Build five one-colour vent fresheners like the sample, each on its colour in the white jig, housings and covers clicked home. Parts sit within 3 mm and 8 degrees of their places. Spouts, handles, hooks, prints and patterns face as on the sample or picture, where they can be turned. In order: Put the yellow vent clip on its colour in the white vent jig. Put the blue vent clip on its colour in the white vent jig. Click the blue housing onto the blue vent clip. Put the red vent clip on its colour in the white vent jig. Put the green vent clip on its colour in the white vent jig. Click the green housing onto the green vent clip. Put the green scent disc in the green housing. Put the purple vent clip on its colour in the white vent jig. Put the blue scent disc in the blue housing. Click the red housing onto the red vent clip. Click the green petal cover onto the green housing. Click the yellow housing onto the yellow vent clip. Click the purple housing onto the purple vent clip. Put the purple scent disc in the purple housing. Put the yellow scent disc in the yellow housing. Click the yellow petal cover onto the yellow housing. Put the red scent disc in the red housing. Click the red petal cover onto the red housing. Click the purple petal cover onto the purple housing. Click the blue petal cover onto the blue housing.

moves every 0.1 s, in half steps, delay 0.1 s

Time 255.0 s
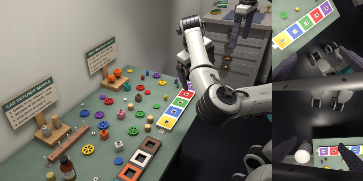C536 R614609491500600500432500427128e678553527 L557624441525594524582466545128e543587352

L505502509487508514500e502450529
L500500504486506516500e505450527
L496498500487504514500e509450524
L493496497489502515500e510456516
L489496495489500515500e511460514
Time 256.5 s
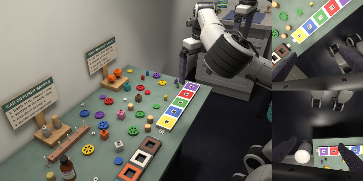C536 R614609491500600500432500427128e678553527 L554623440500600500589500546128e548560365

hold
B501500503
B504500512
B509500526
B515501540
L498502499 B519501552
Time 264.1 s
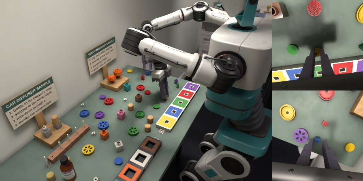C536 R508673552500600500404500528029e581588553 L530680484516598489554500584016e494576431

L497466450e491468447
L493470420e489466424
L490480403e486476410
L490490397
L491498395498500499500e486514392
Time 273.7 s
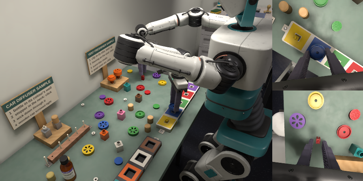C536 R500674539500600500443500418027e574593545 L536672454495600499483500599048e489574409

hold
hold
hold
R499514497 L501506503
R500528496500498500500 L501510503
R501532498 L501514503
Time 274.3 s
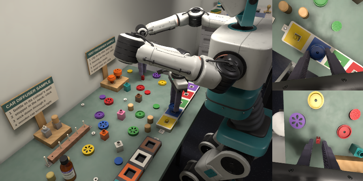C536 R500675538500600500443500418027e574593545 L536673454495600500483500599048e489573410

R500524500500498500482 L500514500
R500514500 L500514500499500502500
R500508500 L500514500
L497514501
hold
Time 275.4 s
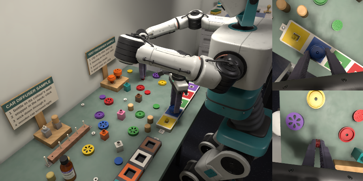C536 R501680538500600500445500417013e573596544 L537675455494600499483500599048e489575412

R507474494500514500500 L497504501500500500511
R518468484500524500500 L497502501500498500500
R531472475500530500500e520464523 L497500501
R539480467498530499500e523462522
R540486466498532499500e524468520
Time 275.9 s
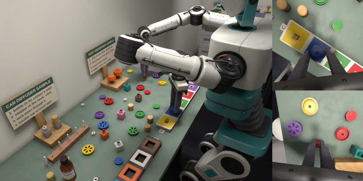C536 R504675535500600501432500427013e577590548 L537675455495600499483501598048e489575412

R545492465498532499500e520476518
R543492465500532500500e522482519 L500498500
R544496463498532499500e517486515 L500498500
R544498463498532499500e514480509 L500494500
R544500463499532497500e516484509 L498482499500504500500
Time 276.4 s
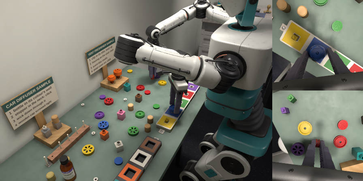C536 R516672525499600500413500450013e583584553 L536675455495600499483500598059e489575412

R543500465500532500500e514486509 L491470500500508500500
R543500465500532500500e511484505 L473476501501520498500
R543500465498532499500e508482502 L455486501501530498500
R543502465499532497500 L445496499501534498500
R543502465500532500500 L443500500498536499505
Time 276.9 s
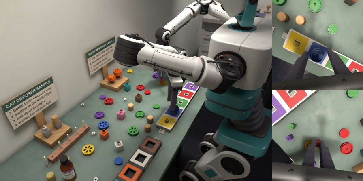C536 R528672515500600500402500478013e586578555 L531669455496600500497500600059e489572403

R542500462500530500500 L442500502498538499500
R544500463498532499500 L444500503500538500500e502506463
R543500465498532499500 L445500501501536498500e503504464
R543500465500532500500 L445500501500536500500
R541500464500532500500 L445504501498536499500
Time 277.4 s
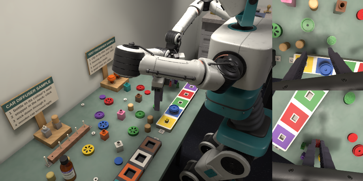C536 R539672505500600500400500508013e588574554 L516669455498600501531500595064e489575391

R543500465499532497500 L445506501498536499500
R543502465499532497500 L445508501498536499500
R544500463500532500500 L446512502500536500500
R544500463500530500500 L451522502500536500500
R540502466498530499500e492484483 L458532500498536499500
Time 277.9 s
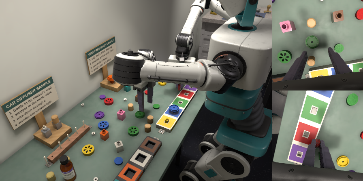C536 R551672495500600501407500537013e586571552 L500671456499600501560500580064e488578386

R530506474498522499500e491488485 L472534503498530499500
R518508484500514500500e491498491 L488532501500520500500
R508506493e495502497 L497520501
R503502497
L500500500
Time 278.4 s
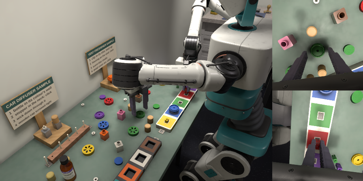C536 R558673489500600501415500553013e584568549 L494679456500600500577500564064e487582387

hold
hold
hold
R500506500
R500512500
R500516500
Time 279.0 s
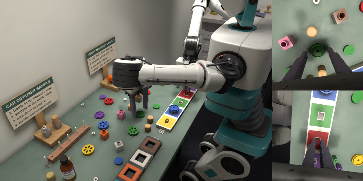C536 R558674489500600500415500553013e584569549 L494679456500600500577500564064e487582387

R500518500
R500518500 L500500500500502500500
R500516500500502500511
R500510500500500500500
R500504500
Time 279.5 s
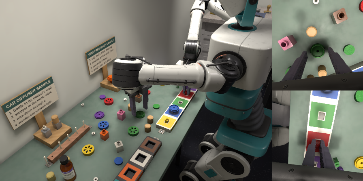C536 R558678489500600500415500553013e582571548 L494679456500600500577500564064e487582387

hold
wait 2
R500498500
hold
R500494500
R500480500
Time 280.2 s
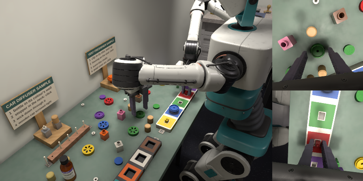C536 R558678489500600500415500553024e582572548 L494679456500600500577500564064e487582387

R498466504500498500500
R493460519500492500500
R490464537500482500503
R481480561500474500500
R474496580500470500500
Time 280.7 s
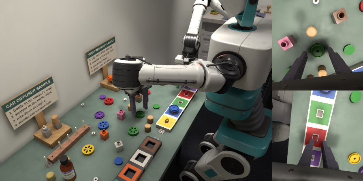C536 R557670493500600500412500547024e588568552 L494679456500600500577500564064e487582387

R473508587500470500500
R478514576500472500500e535516529
R486518551501480498500
R491520524502488501500
R497516507502494501500
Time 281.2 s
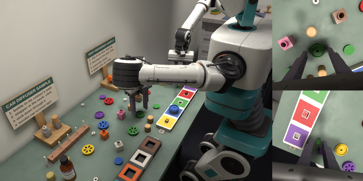C536 R551672512500600499403500524027e598572561 L494679456500600500577500564064e487582387

hold
hold
R500498500
hold
hold
R500514500500496500500
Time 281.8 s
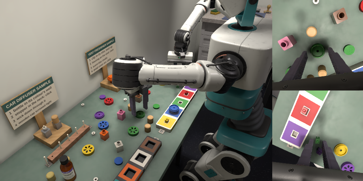C536 R551674513500600500402500521027e598573561 L494679456500600500577500564064e487582387

R500528500500494500500
R500532500500496500500
R500526500500498500482
R500514500
hold
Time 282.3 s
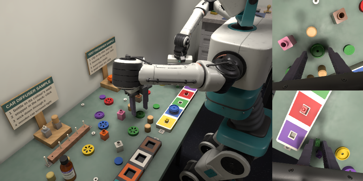C536 R551680513500600500402500518027e596577561 L494679456500600500577500564064e487582387

hold
hold
R500500500
R500500500500498500495
R500500500500498500504
R501496498500500500500
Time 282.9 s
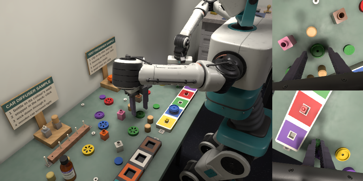C536 R551680513500600500401500517013e596577561 L494679456500600500577500564064e487582387

R501484494500504500500
R498470486500508500500
R495466458500514500500
R494470431500520500500
R494480413500522500500e446478451
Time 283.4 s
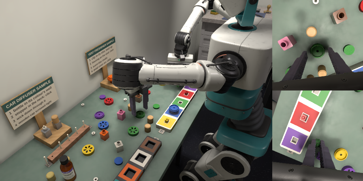C536 R550674507500600500403500525013e595574560 L494679456500600500577500564064e487582387

R493490406498522499500e439484441
R493496404498524499500
R493500406500524500500
R492500413499522502500
R495502425497520501500
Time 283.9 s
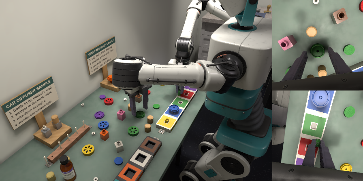C536 R548672482501600501411500546013e578571543 L494679456500600500577500564064e487582387

R496504447497514501500
R498508471
R500506487500502500500
hold
hold
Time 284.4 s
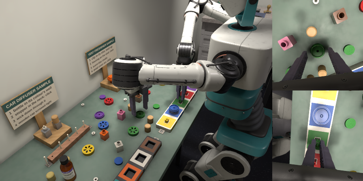C536 R547674472500600500415500553013e571572534 L494679456500600500577500564064e487582387

hold
R502506501 L500512500500498500500
R502512501 L501524498
R502516501 L501528498
R502516501 L500520500500500500475
R500516500 L500512500
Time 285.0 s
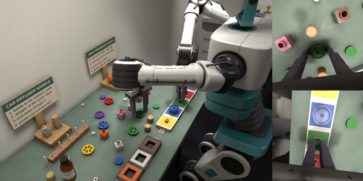C536 R548676472500600500415500553013e571573534 L494683456500600500577500564064e487584388

R500516500500500500511
R500510500
R499504502
hold
hold
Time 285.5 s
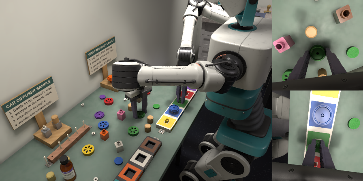C536 R548679472500600500415500553013e570575533 L494685456500600500577500564049e487585388

R500500500
L500498500
R500498500
R500494500
R500478500
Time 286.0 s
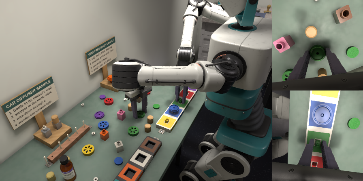C536 R548679472500600500415500553024e570575533 L494684456500600500577500564049e487585388

R501462503
R501458522
R502464547500504500506 L502496501
R502480576500506500500 L504480502
R505494595500506500500e558490566 L509462504
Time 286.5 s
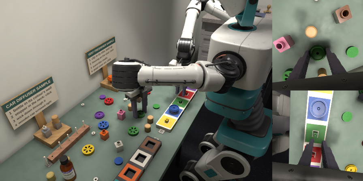C536 R548670479500600500416500555024e575570539 L494683456500600500577500564049e487585388

R505500604500508500500e566494568 L533446511
R504500605500508500500e569500565 L556440517
R503500607501508498500 L580452523
R504502605503508499500 L595472528
R503508598502506501500 L600488531
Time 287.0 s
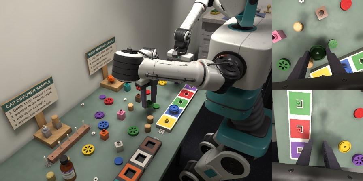C536 R549669507500600500420500561030e593570557 L509670460500600500577500564049e488578391

R504512588502506501500 L602496532
R504520559 L600500531
R502522529501502498500 L600502531e514486594
R499514511 L594504530
L585506526
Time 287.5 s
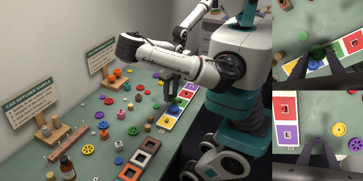C536 R550674524501600500423501564030e604574565 L536670468500600499577501564049e489574414

R500500500 L560512519
L533516511
L513512506
hold
hold
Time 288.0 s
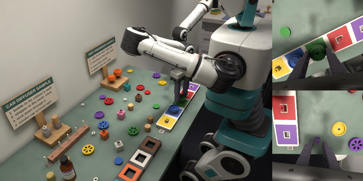C536 R550674524500600500423500564030e604574565 L547673472500600500577500564049e493575429

hold
L501504498
L501510498
L500512500
L500514500
L500516500
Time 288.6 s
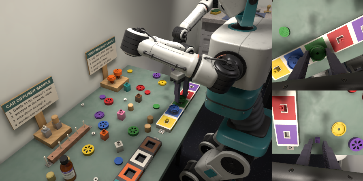C536 R550674524500600500423500564030e604574565 L547674472500600500577500564049e493576430

L498518499
L498518499
L498520499
L498514499
L498506499500500500511
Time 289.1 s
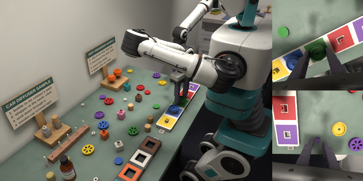C536 R550674524500600500423500564030e604574565 L547676472500600500577500564049e493577430

L498504499
hold
hold
L502498501
hold
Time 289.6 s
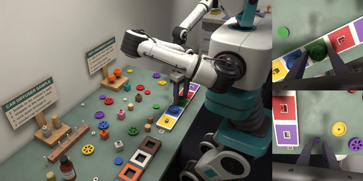C536 R550674524500600500423500564030e604574565 L547676472500600500577500564060e493578430

L500498500
L500496500
L500494500
L498480499
L489468499500500500487
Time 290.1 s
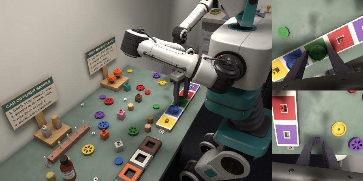C536 R550674524500600500423500564030e604574565 L547675472500600500577500564060e493577430

L460470497e491480456
L427484495e484490435
L405498496e478506424
L397508494e482514430
L402524492
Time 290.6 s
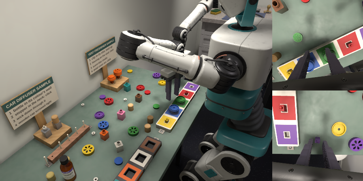C536 R550674524500600500423500564030e604574565 L533670471501600500577499564047e489575416

L418538495
L451542497
L478538499
L496522500
hold
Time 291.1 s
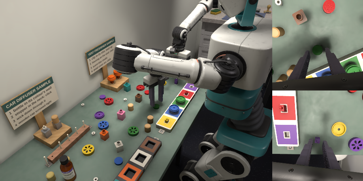C536 R550674524500600500423500564030e604574565 L516679470501600500577499564047e486581407

hold
hold
hold
L500508500
L500518500
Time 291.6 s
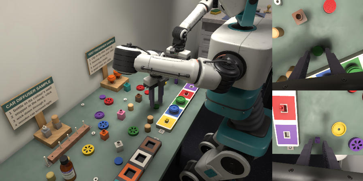C536 R550674524500600500423500564030e604574565 L516680470500600500577500564047e486582408

L500520500
L501514503500500500482
L499508502
L500504500
hold
